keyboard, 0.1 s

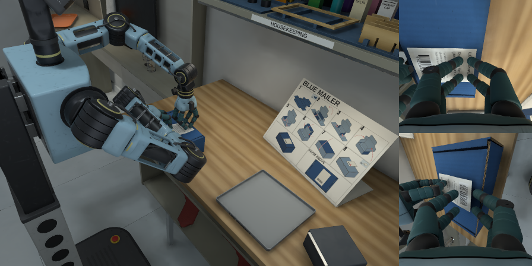R -109 681 908, 50 79 36, -64 62 -47, 24, tips 19 -19 131, 19 21 131, -19 20 131, -19 -20 131. L -27 697 968, 1 100 0, 80 -1 59, 6, tips 19 10 130, 19 -12 131, -19 -12 131, -19 11 130. Base. Camera 1642, 3 61 79, 100 -4 0

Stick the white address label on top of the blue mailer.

L> z8
